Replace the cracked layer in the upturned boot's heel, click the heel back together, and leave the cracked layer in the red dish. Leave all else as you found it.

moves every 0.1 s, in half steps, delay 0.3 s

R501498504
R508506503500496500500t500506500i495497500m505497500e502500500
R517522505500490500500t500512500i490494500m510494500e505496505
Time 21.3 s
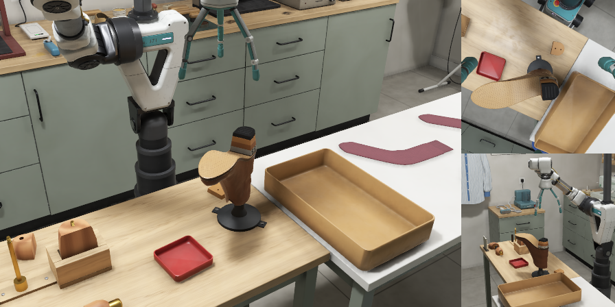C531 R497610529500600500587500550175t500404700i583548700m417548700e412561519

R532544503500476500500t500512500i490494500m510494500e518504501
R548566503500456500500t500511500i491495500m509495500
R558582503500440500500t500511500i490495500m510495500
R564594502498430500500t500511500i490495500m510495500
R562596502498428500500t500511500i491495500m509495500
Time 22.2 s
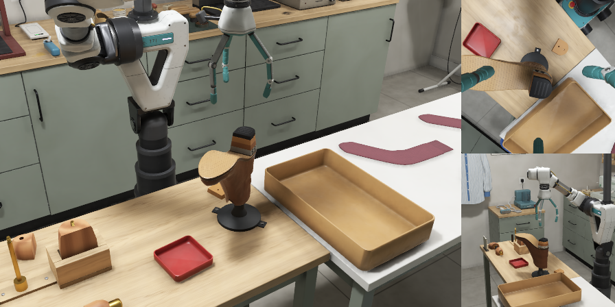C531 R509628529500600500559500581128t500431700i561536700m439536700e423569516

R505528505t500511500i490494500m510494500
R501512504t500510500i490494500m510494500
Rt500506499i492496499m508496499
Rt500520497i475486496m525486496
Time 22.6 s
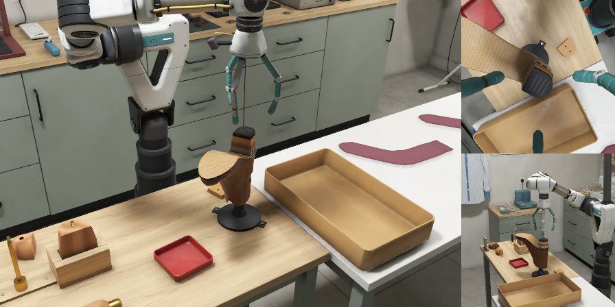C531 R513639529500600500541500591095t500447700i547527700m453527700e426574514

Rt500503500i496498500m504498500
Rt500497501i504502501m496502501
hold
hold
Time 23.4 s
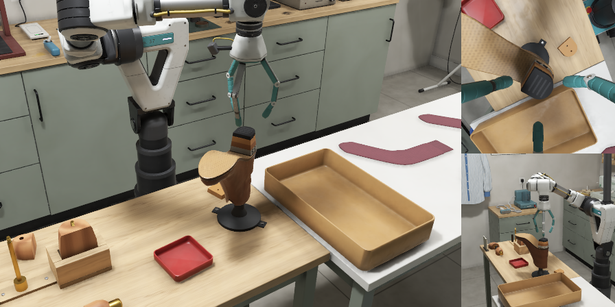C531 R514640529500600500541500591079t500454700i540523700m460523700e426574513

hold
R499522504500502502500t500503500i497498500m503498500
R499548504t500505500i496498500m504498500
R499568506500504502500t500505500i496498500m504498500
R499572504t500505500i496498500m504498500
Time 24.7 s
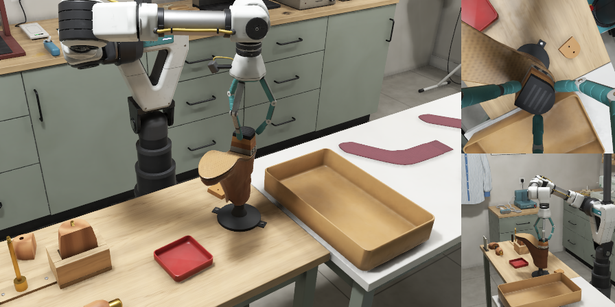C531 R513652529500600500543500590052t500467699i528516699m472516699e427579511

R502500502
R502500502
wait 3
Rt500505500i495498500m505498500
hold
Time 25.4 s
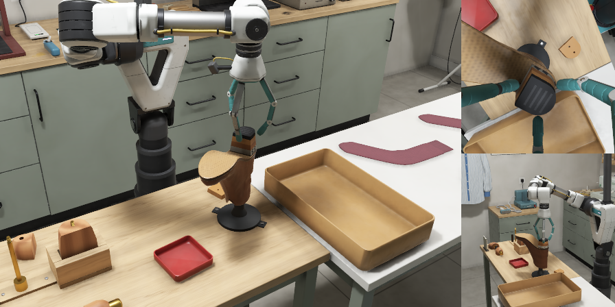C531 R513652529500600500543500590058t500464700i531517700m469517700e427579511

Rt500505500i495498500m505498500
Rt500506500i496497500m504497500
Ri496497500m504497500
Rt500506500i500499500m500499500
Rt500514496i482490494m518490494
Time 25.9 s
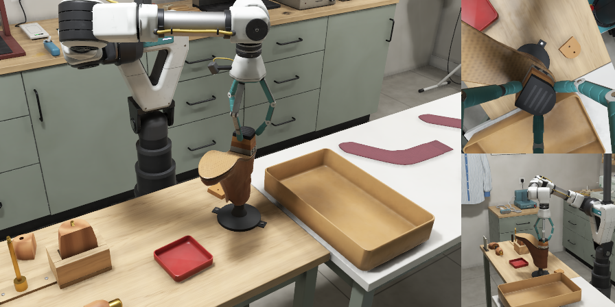C531 R513652529500600500543500590046t500471700i526515700m474515700e427579511

Rt500529490i464479485m536479485
Rt500540483i450471474m550471474
hold
R501494504t500537485
R501486504
R501476504
R501466506
R499454506
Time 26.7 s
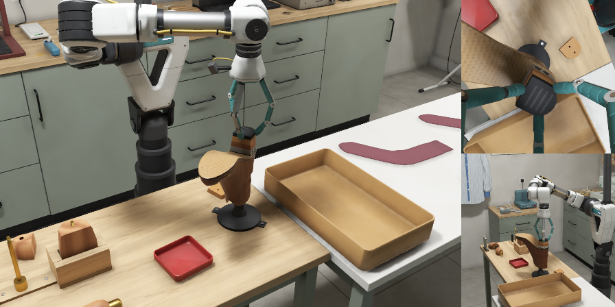C531 R513652529500600500543500590041t500475698i524515699m476515699e427579511

R497444508
R486446514
R467458531
R444488548e452480497
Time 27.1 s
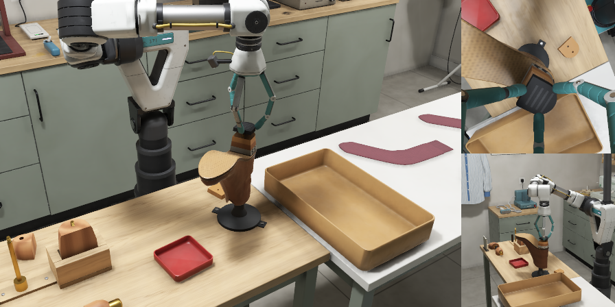C531 R513645529500600500543500590041t500476698i524515699m476515699e426577512

R422522563e439490489
R409552565e432504481
R406576558t500534487i451471474m549471474
R413596541
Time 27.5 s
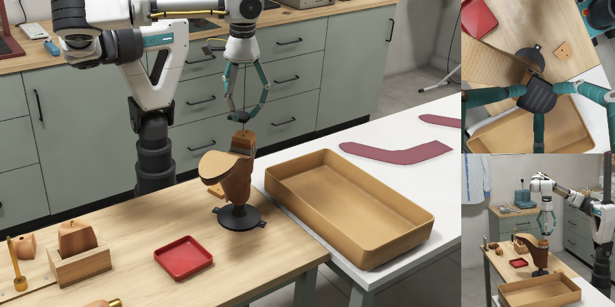C531 R507643535500600500543500590041t500476698i524515699m476515699e421573512

R421612526
R429624511
R437630502
R444634493
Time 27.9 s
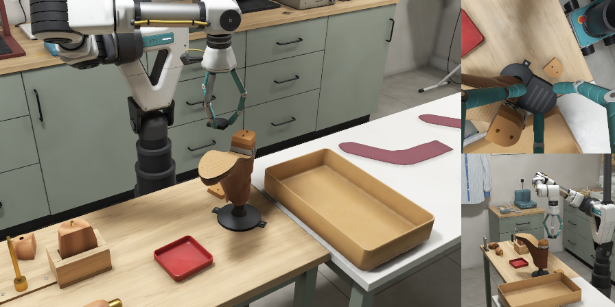C531 R492658542500600499543500590041t500476698i524515699m476515699e411577509

R451636490i450472474m550472474
R455638487e476570474
R457640487e479570477
R462640486e483568479
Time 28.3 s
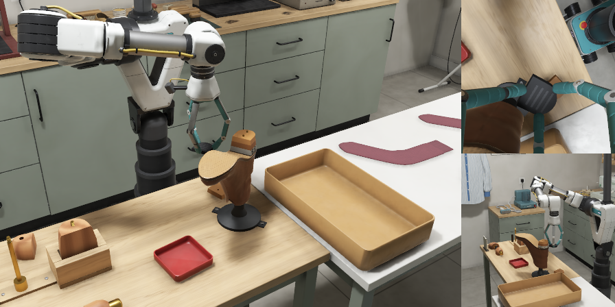C531 R484676541500600500543500590041t500476698i524515699m476515699e406587504

R465640489
R473628492
R484608498
R492580501
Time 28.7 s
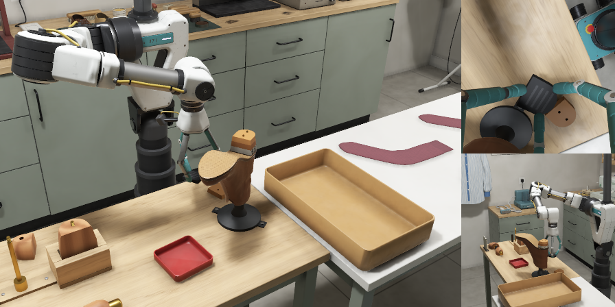C531 R477700538500600500543500590041t500476698i524515699m476515699e404597500

R498554502
R500532502
hold
hold
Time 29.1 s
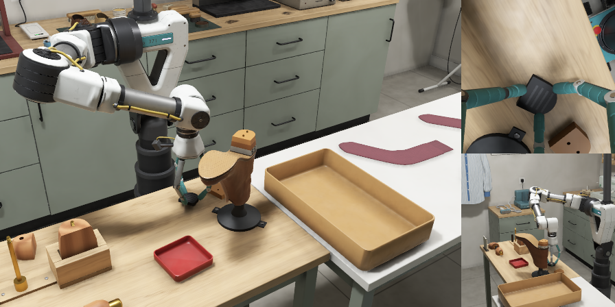C531 R476712538499600500543500590041t500476698i524515699m476515699e405605499

Rt500534488i450473475m549473475
hold
hold
Rt500517495i473486491m527486491
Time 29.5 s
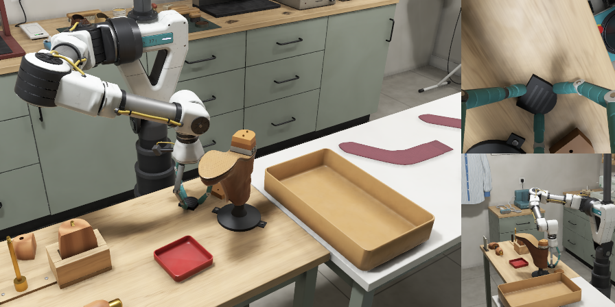C531 R476714538500600500543500590041t500476698i524515699m477515699e405606498

R502500502t500500499i500500501m500500501
Rt500499500i501500500m499500500
R500498502t500499500i501501500m499501500
R500498502t500499500i501501500m499501500
R500494502t500498500i502501500m498501500
R502484502t500490500i508504500m492504500
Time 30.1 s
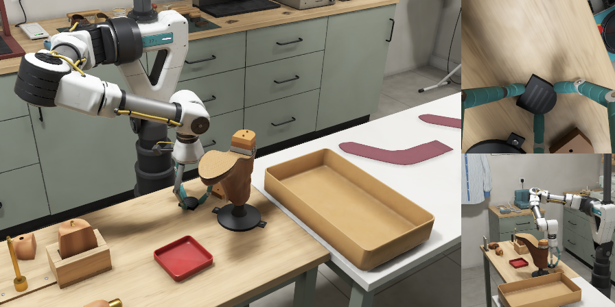C531 R476714538500600500543500590046t500473698i526516699m475516699e405606498

R501470504t500489501i509504500m490505500
R503446505i506503500m493503500
R507422507t500497501
R515394510m500499501e488438512
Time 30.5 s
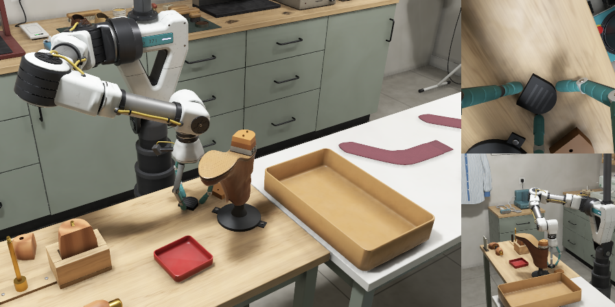C531 R476712538500600500543500590061t500464698i532519699m468520699e405605499

R524376516
R535364520
R545362525t500499500
R555362525i500499500
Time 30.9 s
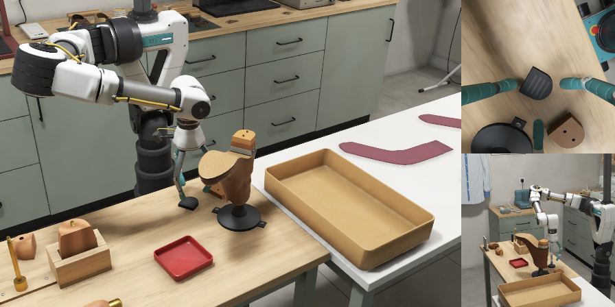C531 R477699539500600500543500590066t500461699i534520699m465520700e404597500

R561364524
R568366521
R572370517
R577372512
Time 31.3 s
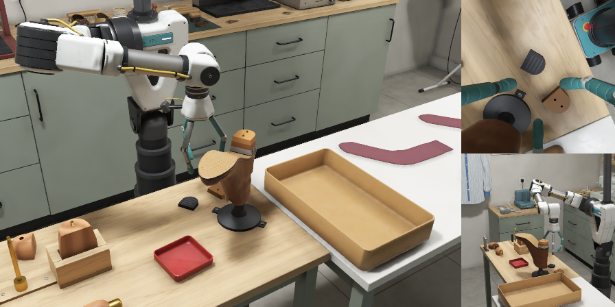C531 R486676542500600500543500590067t500460699i535520699m466520700e408587504

R580374504
R582376492e549450536
R584382481
R578398465
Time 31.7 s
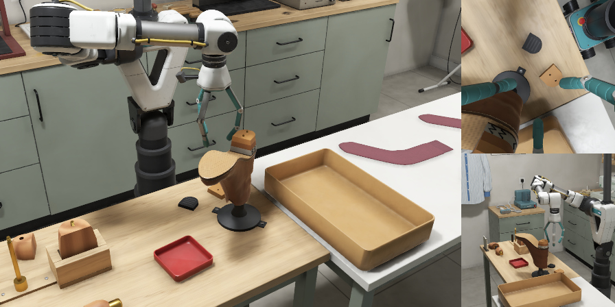C531 R496659543499600500543500590067t500460699i535519699m466520700e415579508

R572420452
R555458444
R541496442
R525546453
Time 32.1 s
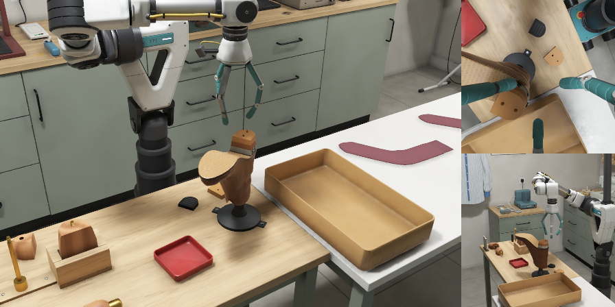C531 R508643539499600500543500590067t500460699i535519699m466520700e423573513

R513580468
R505592483
R501582494
R500554500
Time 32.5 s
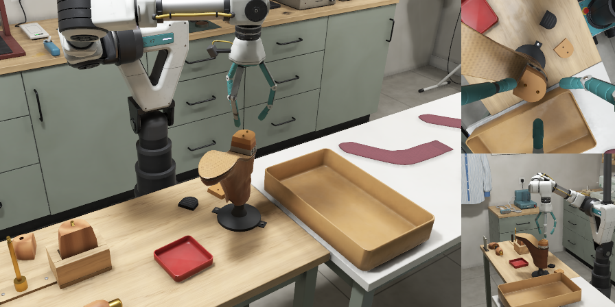C531 R513646531499600500543500591067t500460699i535519699m466520700e426576512

hold
hold
hold
R501500504
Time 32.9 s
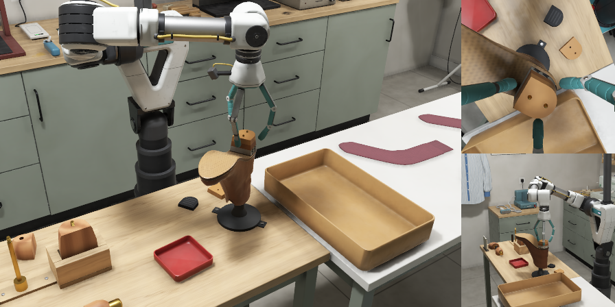C531 R513657529500600500543500590067t500460699i535519699m466520700e427581510

hold
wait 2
Rt500504500i496498500m505497499
hold
Rt500504500i496498500
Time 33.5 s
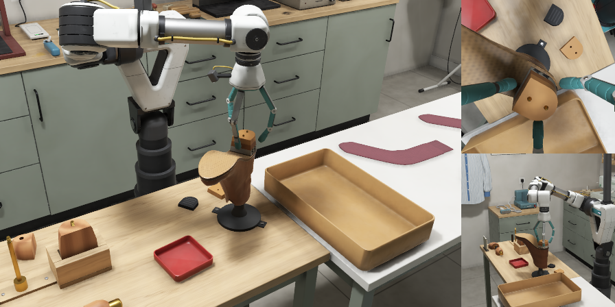C531 R513657529500600500543500590066t500460699i534519699m466520700e427581510

Rt500504500i496498500m504498500
Rt500504500i496498500
Rt500504500i496498500m504498500
Rt500504500i496498500m504498500
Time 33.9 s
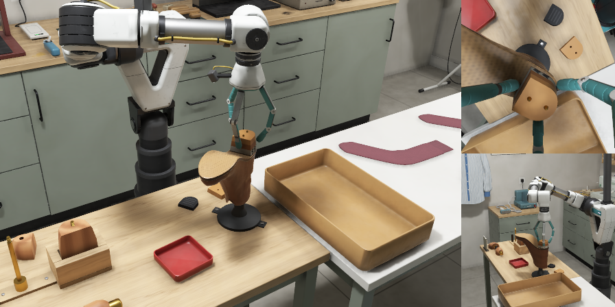C531 R513657529500600500543500590054t500466699i529517699m471517699e427581510

Rt500504500i500500501m499500500
Ri495497499m505497499
Rt500509497i486492496m513492496
Rt500515496i478487493m522487494
Rt500516495
R500484502m521488494
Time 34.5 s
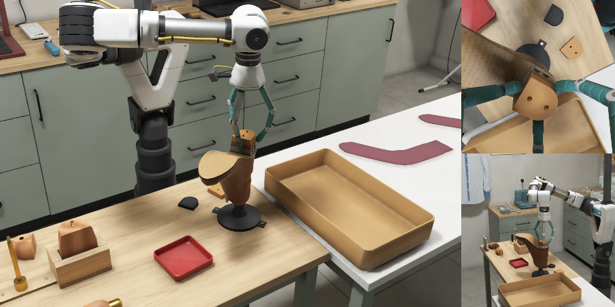C531 R513657529500600500543500590049t500470699i527515699m473515699e427581510

R500460502
R500428502t500514497
R495394503498500500500
R481388505
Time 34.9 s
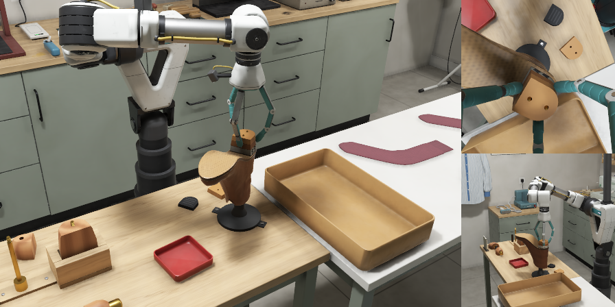C531 R513656529500600500543500590047t500471698i526515699m474515699e427581510

R459404506
R430442507
R402486507
R382528506e387510473
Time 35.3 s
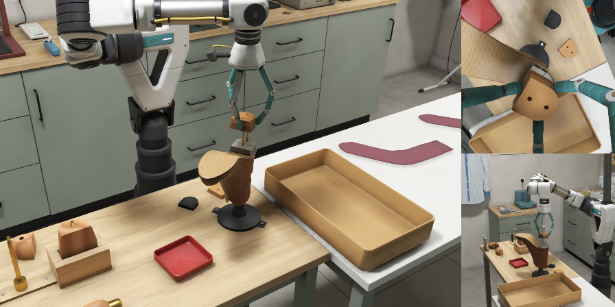C531 R510640529500600499543501590047t500471698i526515699m474515699e424574513

R372560501
R375584495
R385600486
R398612478
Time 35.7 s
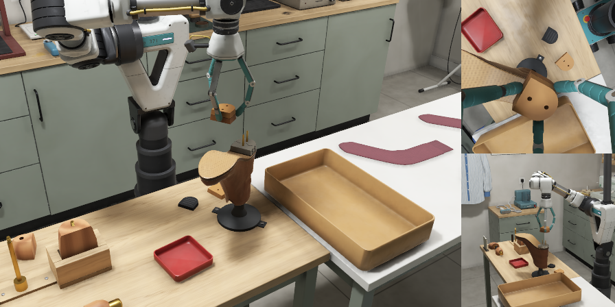C531 R495642530500600499543501590047t500471698i526515699m474515699e409574510

R411622470
R427630462
R442636457i479489494m521489494e436572480
R457640453e452570483
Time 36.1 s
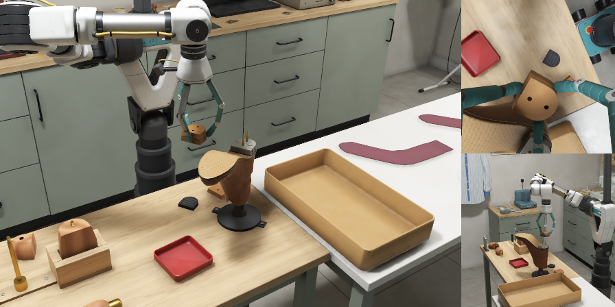C531 R477660526500600499543501590047t500471698i526515699m474515699e393583505

R467644452
R477646454
R485648455
R492644462
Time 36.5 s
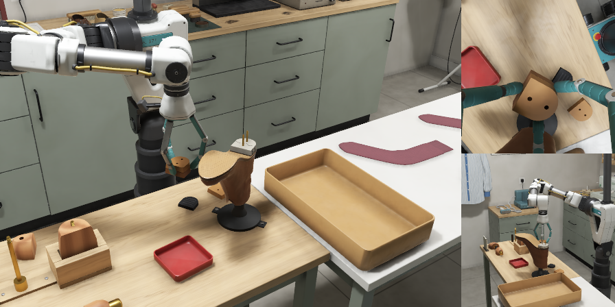C531 R470682519500600500543500590047t500471698i526515699m474515699e385593502

R496636475e506566487
R498614488e512556490
R501584496e507536493
R500552500
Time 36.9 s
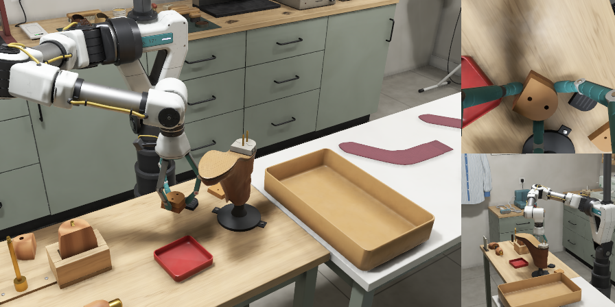C531 R469704513499600500543500590047t500471698i526515699m474515699e385605500

hold
hold
hold
hold
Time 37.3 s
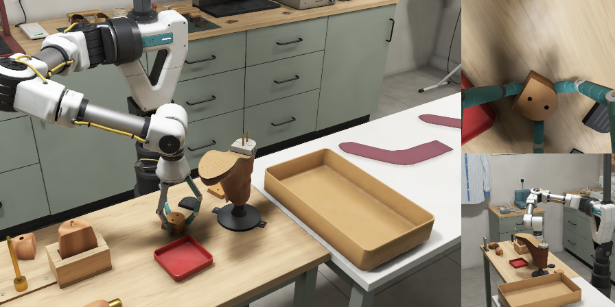C531 R469712512500600499543501590047t500471698i526515699m474515699e387609499

Rt500510498i483492495m516491495
Rt500503500i494497499m506497499
R502496502t500499500i501500500m499500500
Rt500499500i501501500m499501500
R502494502t500499500i502501500m499501500
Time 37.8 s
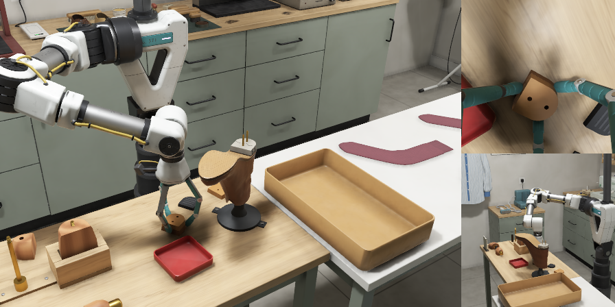C531 R468713512500600499543501590047t500470698i526515699m474515699e387609499

R500492502t500498500i502501500m498501500
R500482502t500494500i505503500m495503500
R500470502t500492500i506504500m493504500
R502446502
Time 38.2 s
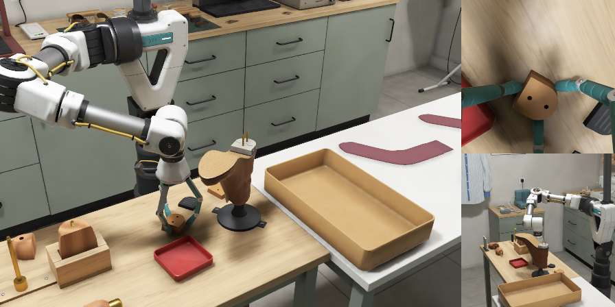C531 R469712512500600499543501590052t500468699i529517699m472517699e387609499

R501422504i503502500
R501392504t500498500
R501370506i501500500
R503356509e477436517
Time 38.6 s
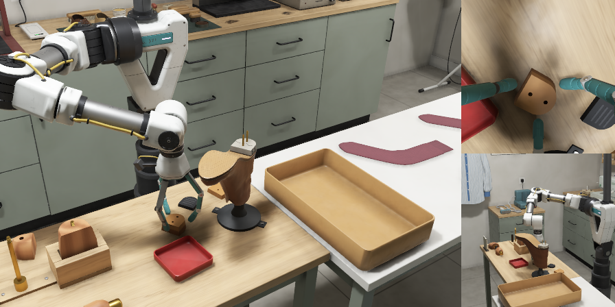C531 R469706512500600499543501590067t500460699i534520699m465520699e385607499

R508350513
R515350521
R527352524
R540360530
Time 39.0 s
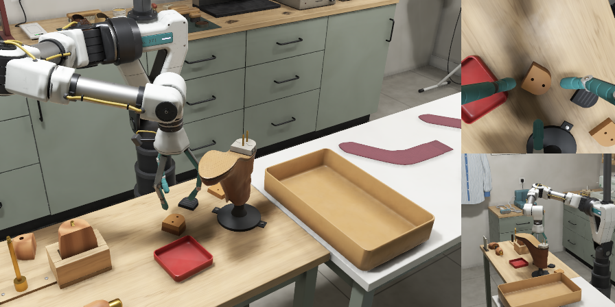C531 R469687513500600499543501590068t500459699i535520699m465520699e383598502

R555368535502500500500
R573380540e567440514
R588390544e584440517
R604402546
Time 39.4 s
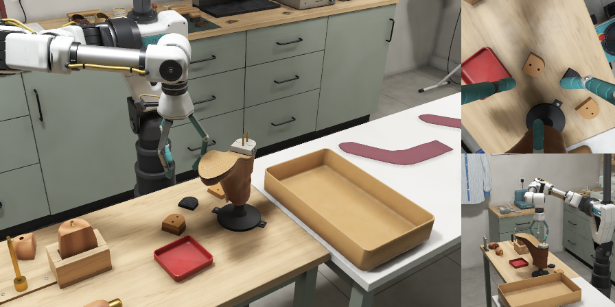C531 R475663517500600500543500590068t500459699i535520699m465520699e386588504

R614412548
R624424547
R629436546
R623450541
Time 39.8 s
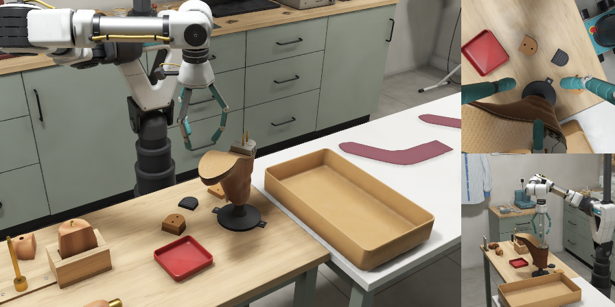C531 R490648523500600500543500590068t500459699i535520699m465520699e401579507

R610468535
R581500525
R552534514
R527574506
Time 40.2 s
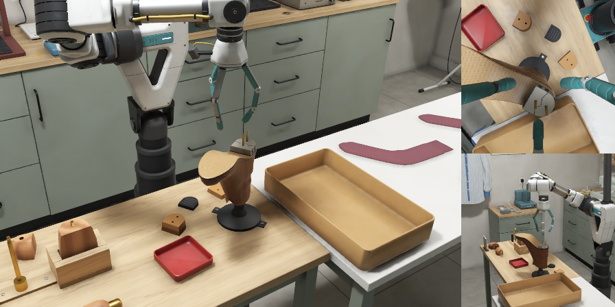C531 R506641528499600500543500590068t500459699i535520699m465520699e420575511

R512602502
R504606503
R500590502e502536484
R499558504
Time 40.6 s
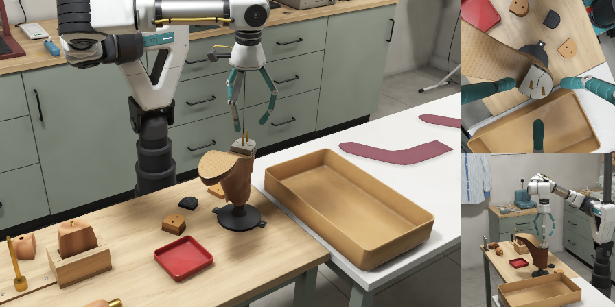C531 R513652529500600500543500590068t500459699i535520699m465520699e426578511

hold
hold
hold
hold
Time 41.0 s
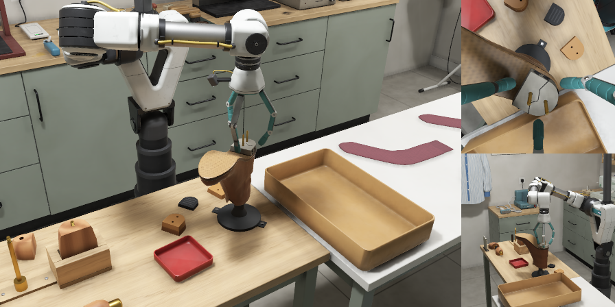C531 R513661529500600500543500590068t500459699i535520699m465520699e427582509

hold
Rt500504500i496498500m504497500
hold
Rt500504500i496498500
Rt500504500i496498500m504498500
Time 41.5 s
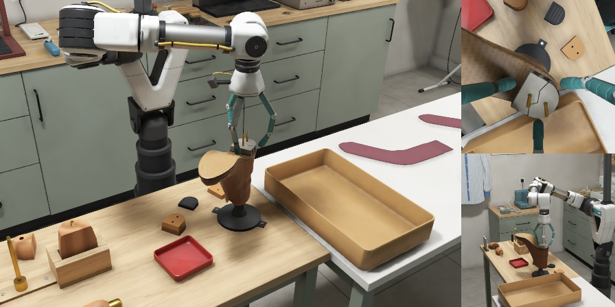C531 R513661529500600500543500590065t500461699i534519699m467519699e427583509

Ri496498500m504498500
Rt500504500i496497500m504498500
Rt500504501i496497500m500500501
Ri501500500
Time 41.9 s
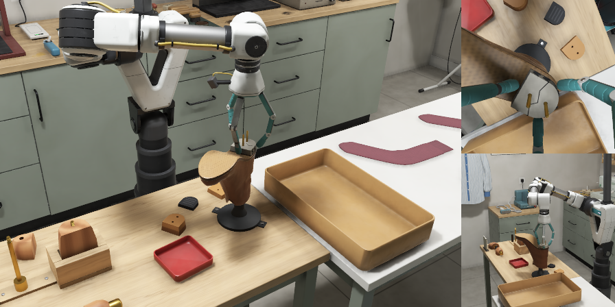C531 R513661529500600500543500590056t500465699i529517699m471517699e427583509

Rt500504499i493496498m508496498
Rt500510497i485491496m518490495
Rt500515495i477487493m524486492
Rt500515496i478488494m522487494
R501486504m521488494
R501464504
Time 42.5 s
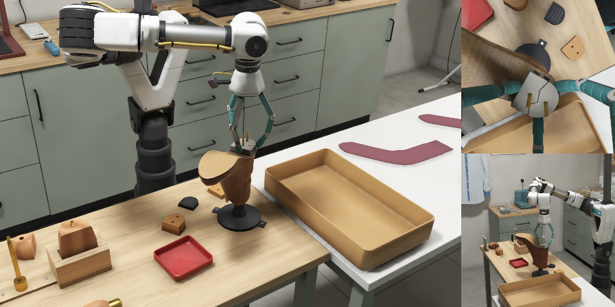C531 R513661529500600500543500590051t500469698i528516699m472516699e427583509

R502434502
R500402502
R490390502
R473398504
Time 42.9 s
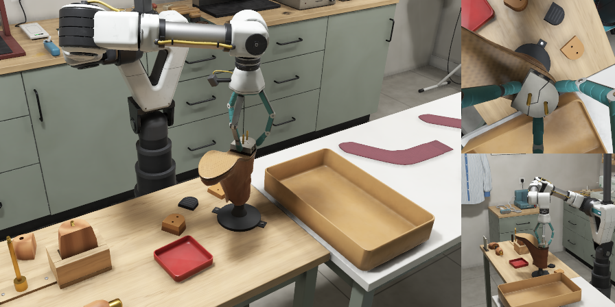C531 R513658529500600500543500590051t500469698i528516699m472516699e427581510

R447424502500498500500
R420460496500494498500
R397496486500490498500
R384528476501486496500
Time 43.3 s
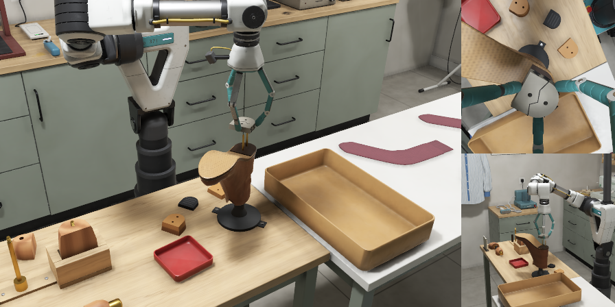C531 R510643529500600500542500591051t500469698i528516699m472516699e423575512

R382554466501484496500
R387574458501482496500
R396588450501482496500e375566471
R405596445501482496500i478489494m522488494e382568478
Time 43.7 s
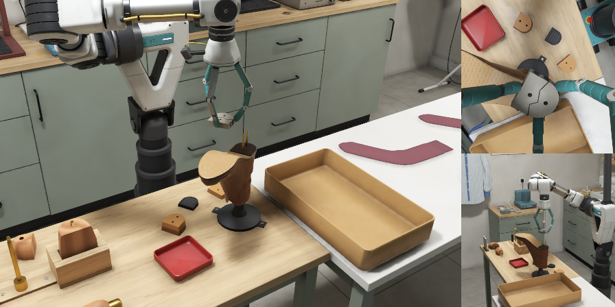C531 R494644526502600500537499593051t500469698i528516699m472516699e406577508

R416602439501482494500e391574483
R423606432501480494500e401576489
R435608425501480494500e408578492
R441610420501480494500e422576496
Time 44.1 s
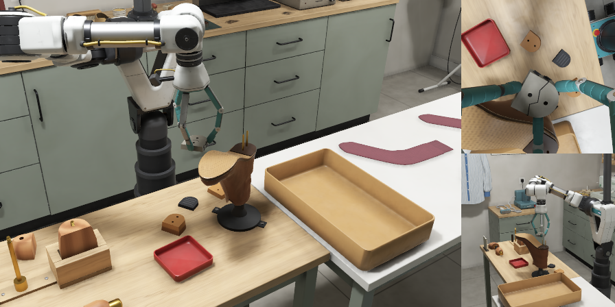C531 R478660516506600501527497596051t500469698i527516699m472516699e388587504

R452610416499482496500e434568498
R461608409499482496500
R474604403499486496500
R488598397499490496500
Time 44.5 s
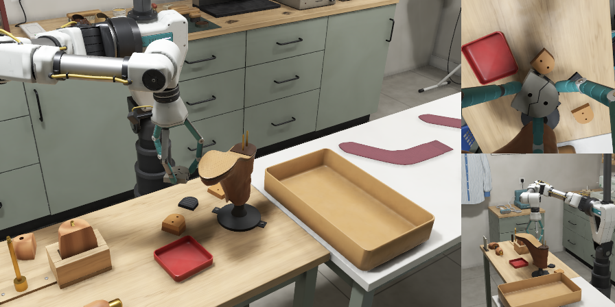C531 R470675506508600503518496598051t500469698i527516699m472516699e376598503

R504586397498494498500
R523568400
R539548415
R550528435i478489494m523489494
